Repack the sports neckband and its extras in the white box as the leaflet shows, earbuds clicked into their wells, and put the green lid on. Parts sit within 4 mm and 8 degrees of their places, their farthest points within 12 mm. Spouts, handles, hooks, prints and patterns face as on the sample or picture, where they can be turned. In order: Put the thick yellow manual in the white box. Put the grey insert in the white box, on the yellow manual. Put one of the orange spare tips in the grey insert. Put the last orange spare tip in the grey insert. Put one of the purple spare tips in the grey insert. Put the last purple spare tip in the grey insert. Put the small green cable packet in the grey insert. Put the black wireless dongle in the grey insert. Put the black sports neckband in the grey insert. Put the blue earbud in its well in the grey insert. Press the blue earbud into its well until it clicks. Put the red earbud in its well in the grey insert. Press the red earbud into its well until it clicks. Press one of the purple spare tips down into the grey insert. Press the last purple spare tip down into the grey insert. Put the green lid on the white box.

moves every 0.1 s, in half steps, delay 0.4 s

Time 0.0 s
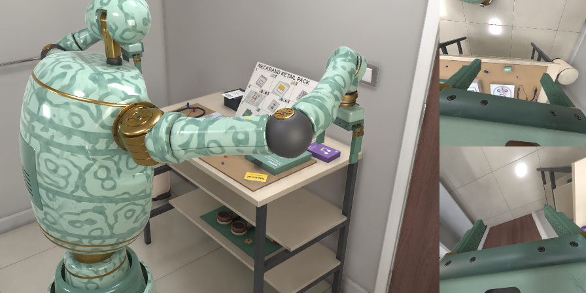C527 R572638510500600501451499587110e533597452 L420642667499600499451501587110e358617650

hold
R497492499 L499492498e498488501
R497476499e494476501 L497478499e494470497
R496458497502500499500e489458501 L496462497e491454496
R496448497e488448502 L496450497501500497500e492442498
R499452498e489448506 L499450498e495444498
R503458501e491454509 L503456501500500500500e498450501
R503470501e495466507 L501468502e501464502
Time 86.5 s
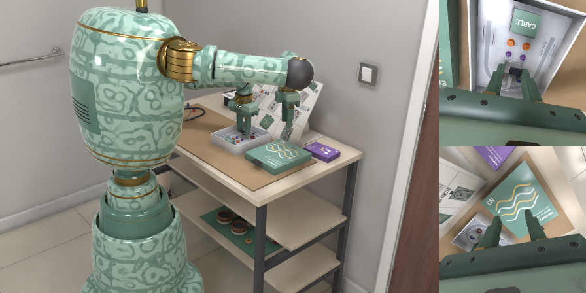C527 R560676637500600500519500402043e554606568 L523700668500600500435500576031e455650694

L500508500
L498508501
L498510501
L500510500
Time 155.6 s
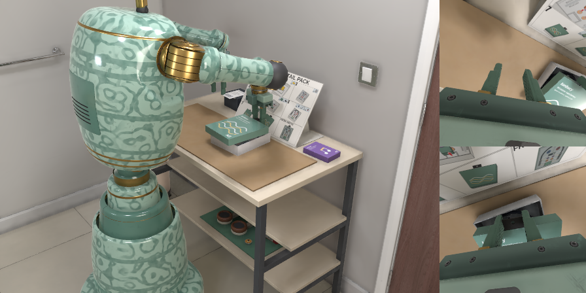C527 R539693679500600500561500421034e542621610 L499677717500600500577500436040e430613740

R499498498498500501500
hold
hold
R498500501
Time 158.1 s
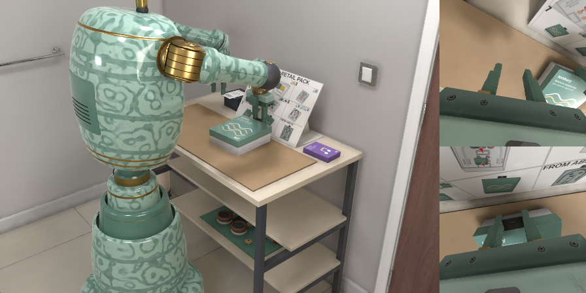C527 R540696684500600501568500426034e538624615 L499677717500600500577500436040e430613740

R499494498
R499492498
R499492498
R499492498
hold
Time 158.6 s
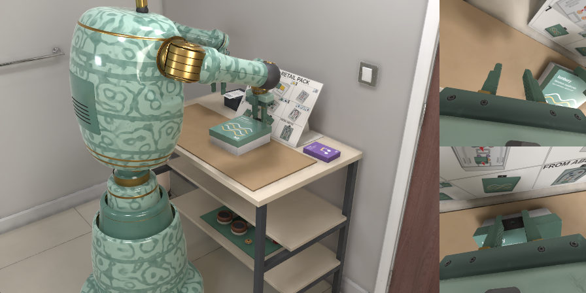C527 R540696684501600500568500427034e538623615 L499677717500600500577500436040e430613740

hold
hold
R497498499
R497500499
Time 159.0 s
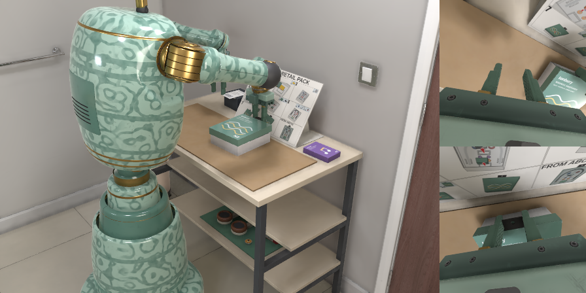C527 R540695684500600500568500427034e538623615 L499677717500600500577500436040e430613740

R499504498
R499508498
R499510498
R500510500
R500510500
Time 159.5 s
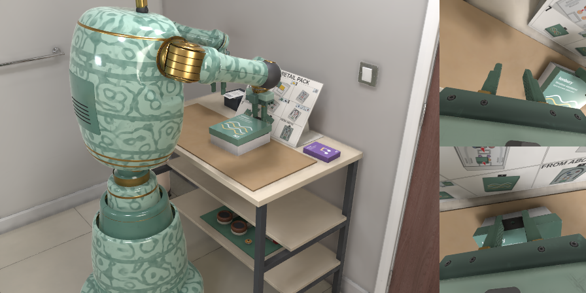C527 R540695684500600500568500426034e538623615 L499677717500600500577500436040e430613740

R499512498
R499512498
R499512498
R499512498
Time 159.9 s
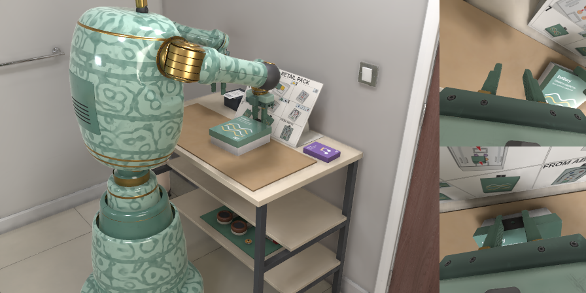C527 R540697684500600500568500426034e537624615 L499677717500600500577500436040e430613740

R499514498
R499514498
R499512498
hold
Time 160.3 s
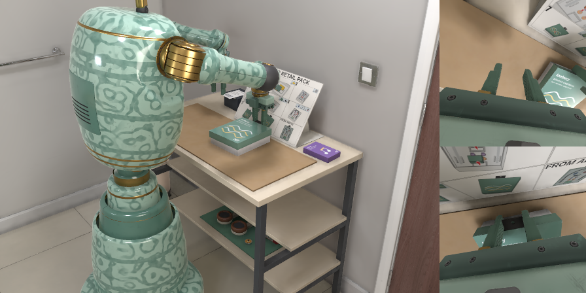C527 R540699684500600499568500426034e537625616 L499677717500600500577500436040e430613740

hold
hold
R497500499500500500490
R497500499499500498512
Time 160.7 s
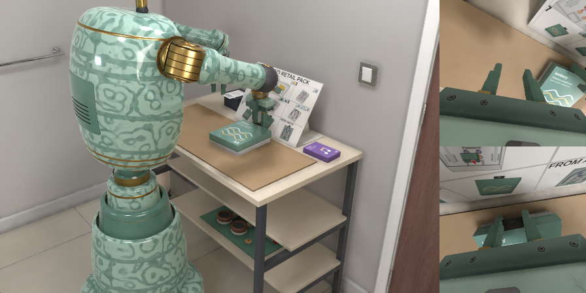C527 R540701684500600499568500426034e536626616 L499677717500600500577500436040e430613740

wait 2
R500498500
R500496500
R500490500
R499480498
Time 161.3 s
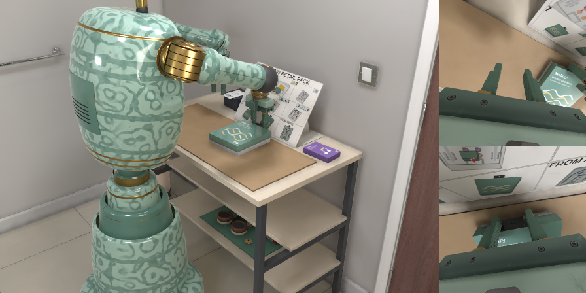C527 R540702684500600499568499426046e536627616 L499677717500600500577500436040e430613740

R499468498
R497462497
R487470488
R474482475501500502478
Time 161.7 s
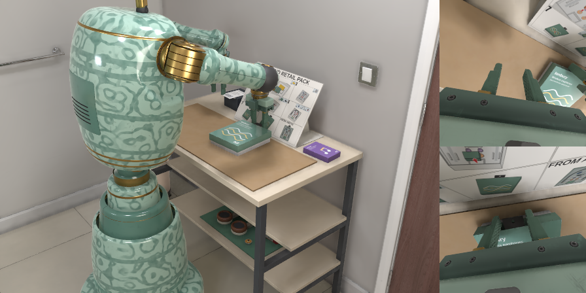C527 R540700684500600499568499426046e536626616 L499677717500600500577500436040e430613740

R458494460
R444500448500500500463
R435500442e523492462
R438500443
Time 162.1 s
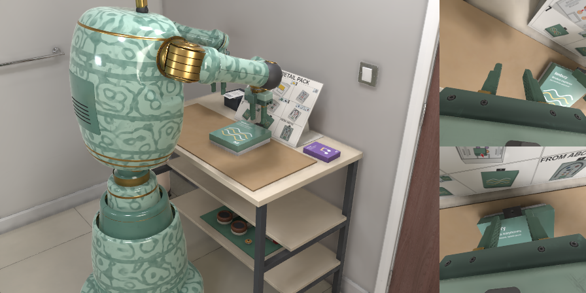C527 R538694682501600500568499426046e539623614 L499677717500600500577500436040e430613740

R452504455
R468508469
R482512485
R492514494
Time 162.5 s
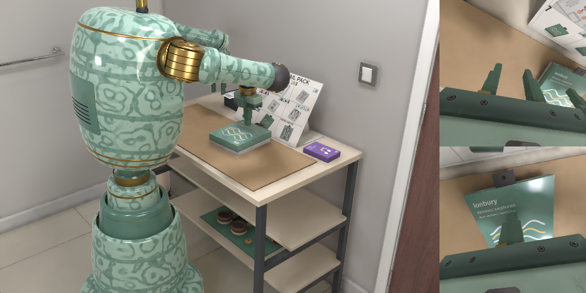C527 R525693670501600500568500426000e545621604 L499677717500600500577500436040e430613740

R497514499500500500500
R500514500
R500516500
R500514500
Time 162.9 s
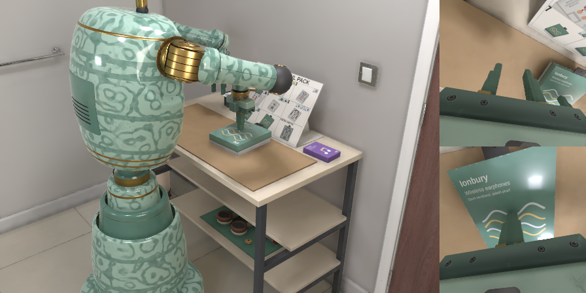C527 R520695666501600500568500426000e546622602 L499677717500600500577500436040e430613740

R499514498
R499514498
R499516498
hold
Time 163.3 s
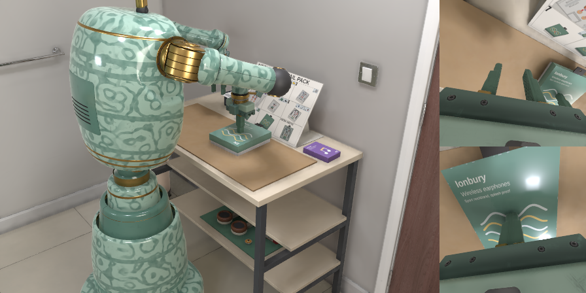C527 R520698666501600500568500426000e545625602 L499677716500600500577500436040e430613740

hold
R499506498
R499500498
R499494498
R499486498
R499470498
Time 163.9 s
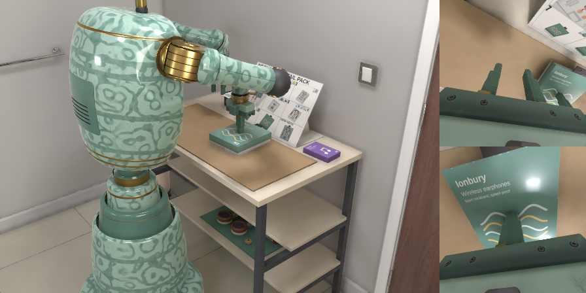C527 R520698666501600500568500426000e545625602 L499677716500600500577500436040e430613740

R499452496
R493432481
R489420462500500500522
R484426436
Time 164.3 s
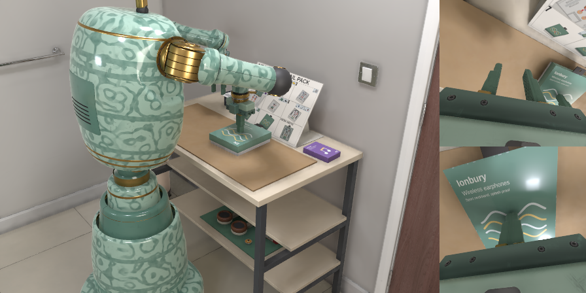C527 R520696666501600500567500426000e545624602 L499677716500600500577500436040e430613740

R480442414498500501525
R478466406
R478484414498500501516
R482494436
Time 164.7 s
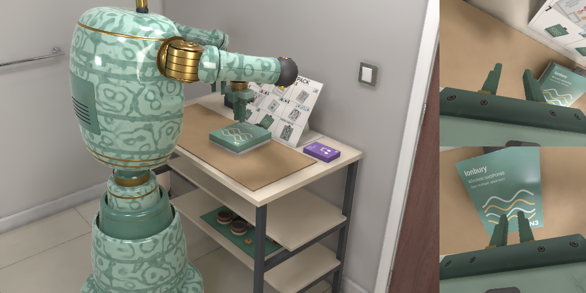C527 R518680658501600501568500426022e550612596 L499677717500600500577500436040e430613740

R490498459
R495500480
hold
hold
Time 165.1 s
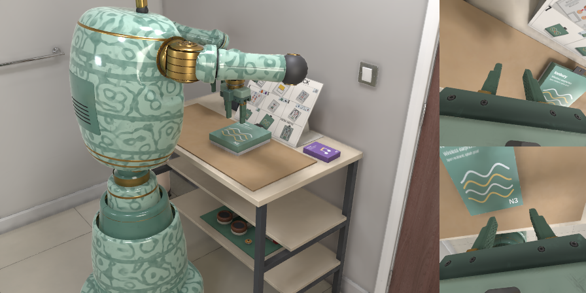C527 R514675642501600501568500426060e553609585 L499677716500600500577500436040e430613740

hold
hold
hold
hold
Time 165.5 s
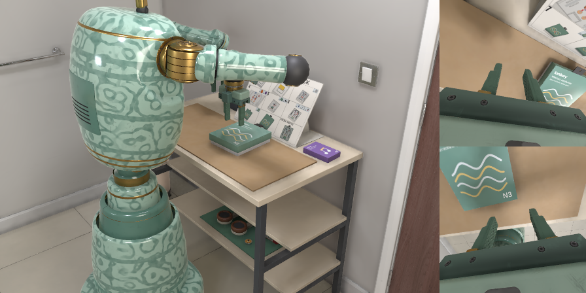C527 R513675638501600500568499426060e554608581 L499677717500600500577500436040e430613740

hold
hold
hold
hold
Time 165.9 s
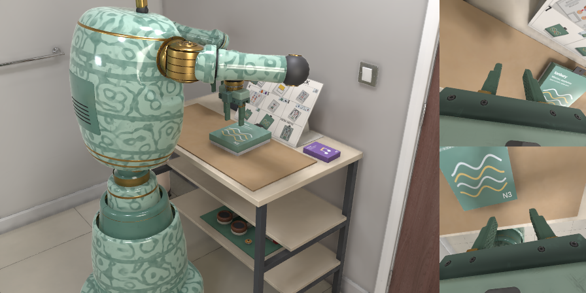C527 R513675638501600500568499426060e554608581 L499677717500600500577500436040e430613740

hold
hold
hold
hold
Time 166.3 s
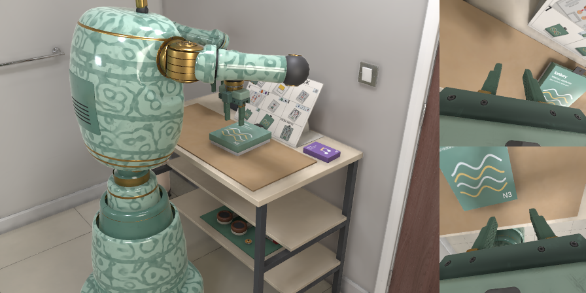C527 R513675638501600500568499426060e554608581 L499677716500600500577500436040e430613740

done
